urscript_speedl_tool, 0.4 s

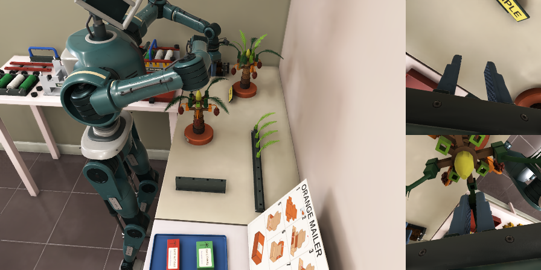R -44 721 1118, -16 97 18, -75 0 -66, 10. L 45 812 1392, 0 100 1, 39 1 -92, 35. Base. Camera 1823, 0 66 75, 100 0 0

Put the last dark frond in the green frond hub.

speedl(in_tool([0.005, 0.000, 0.021, 0.00, 0.00, 0.00]), a=5) # right
rq_move(255) # right
speedl(in_tool([0.000, 0.000, 0.000, 0.00, 0.00, 0.00]), a=5) # left
rq_move(174) # left
set_base([0.000, 0.000, 0.000])
